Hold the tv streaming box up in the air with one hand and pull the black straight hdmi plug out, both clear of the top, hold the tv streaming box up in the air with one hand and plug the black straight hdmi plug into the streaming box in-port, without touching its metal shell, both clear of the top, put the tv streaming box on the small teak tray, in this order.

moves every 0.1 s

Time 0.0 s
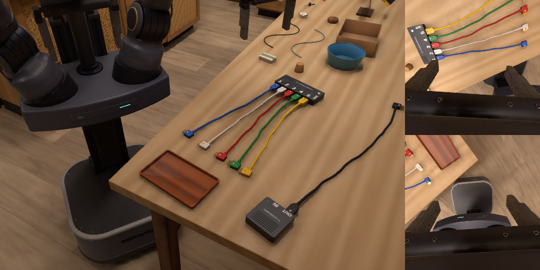C541 R444577399500600500410500457110e375531434 L536591449500600500410500457110e489530512

R499499501 L499499501500500500490
L498502495
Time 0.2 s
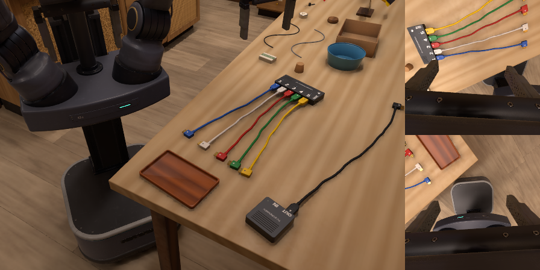C541 R444577399500600500410500457110e375531434 L536591449500600500410500457109e489530512

L497508487499498499500
R499500500 L496515475498497498500
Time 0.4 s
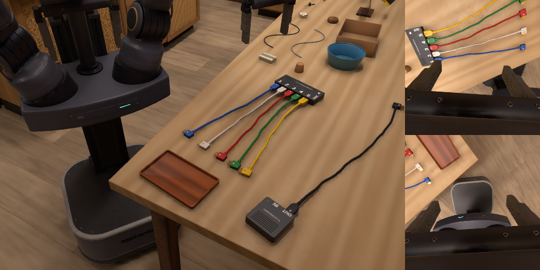C541 R444577399500600500410500457110e375531434 L536593445501600499411500455100e490531510

L496520467497496497500
L495525459496496497500
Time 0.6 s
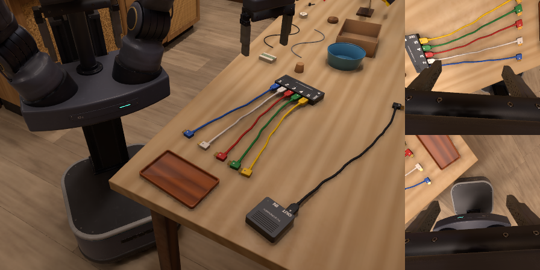C541 R444577399500600500410500457110e375531434 L535598438503600497412501452100e491532506

L494527456496495497500
L494528454495495496500
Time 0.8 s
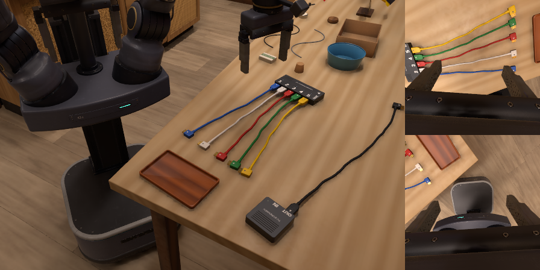C541 R444577399500600500410500457110e375531434 L534604428505600495414502449100e493533501

R498499501 L494528453495495496500
L494528453495495496500
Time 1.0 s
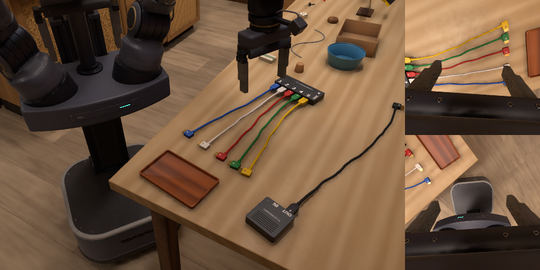C541 R444577399500600500410500457110e375531434 L533610418508599492416502446100e495535494

L495527454495495497500
L495528453495495497500
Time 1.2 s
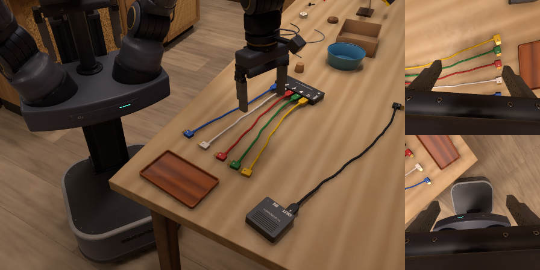C541 R444577399500600500410500457110e375531435 L533616408510599489418502443100e496538487

L495528453495495497500
L494529453495495496500
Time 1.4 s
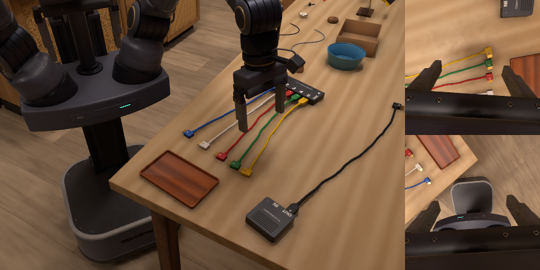C541 R444577399500600500410500457110e375531435 L532622399513598487420502440100e497542479

L494528453495495496500
L495528452495495497500
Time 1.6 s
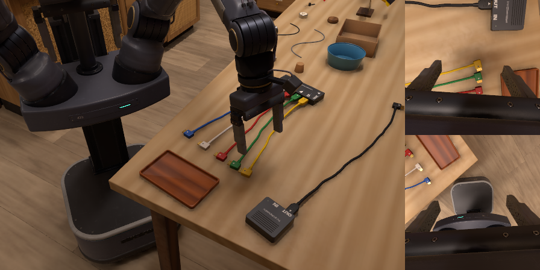C541 R444577399500600500410500457110e375531435 L530628389516597484422502437100e496546471

L496527453494495497500
L495526457495495497500
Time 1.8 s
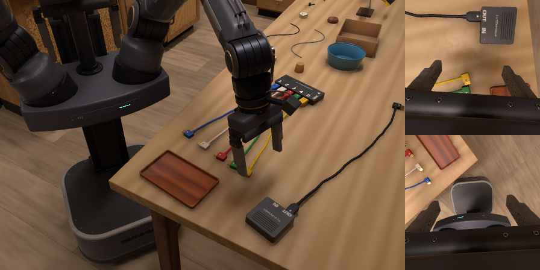C541 R444577399500600500410500457110e375531435 L530634379518597481425501434100e496552463

L495522464496496497500
L497516472496497498500
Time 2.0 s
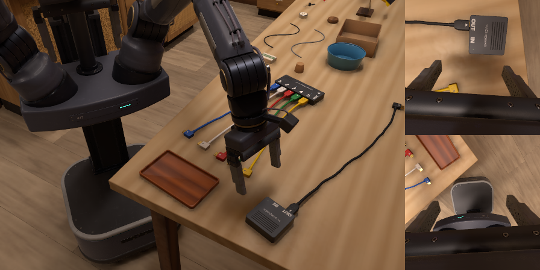C541 R444577399500600500410500457110e375531435 L529639371520596480427501432100e494557456

L498513479497498499500
L499507487498499499500
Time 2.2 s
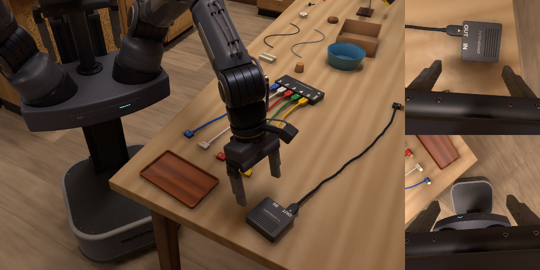C541 R444577399500600500410500457110e375531435 L528641367521595478427500431100e494561453

hold
hold
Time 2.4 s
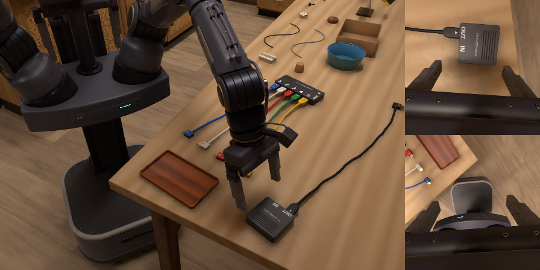C541 R444577399500600500410500457110e375531435 L529642367521595478428500431100e493562451

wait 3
L499499501
L499498502
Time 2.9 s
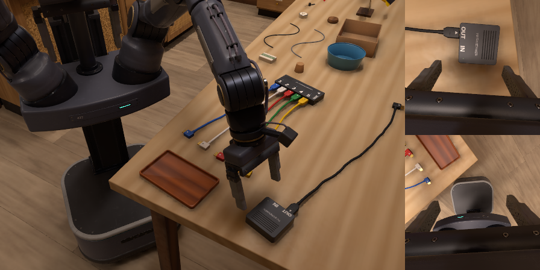C541 R444577399500600500410500457110e375531435 L528641367521595478427500431100e493562451

hold
hold
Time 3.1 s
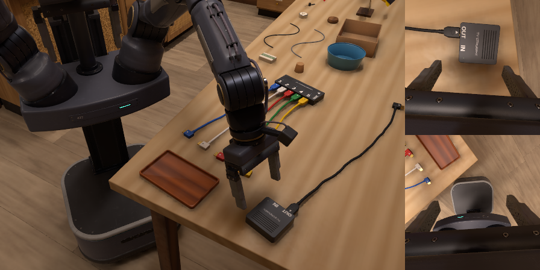C541 R444577399500600500410500457110e375531435 L528641367521595478427500431100e493561452

hold
L498503498500499500489
L497508496
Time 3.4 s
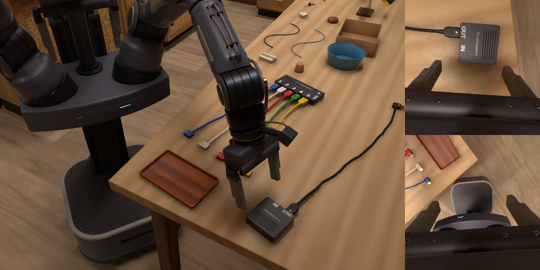C541 R444577399500600500410500457110e375531435 L528642367522595478428500431100e493562451

L496513494
L498515494500499500500
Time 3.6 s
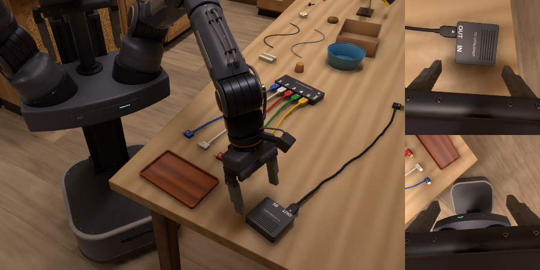C541 R444577399500600500410500457110e375531435 L528644365522595478428500430098e493564450

L499516496
L500516498
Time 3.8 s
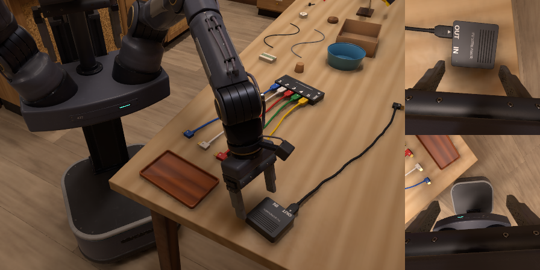C541 R444577399500600500410500457110e375531435 L527648364522595478429500430089e493566448

L500512499
L500509499
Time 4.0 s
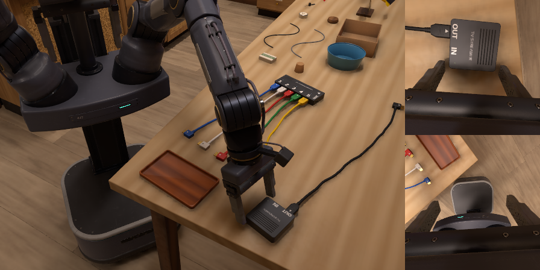C541 R444577399500600500410500457110e375531435 L528651364522595478429500430089e493568447

L500506500
L500504500
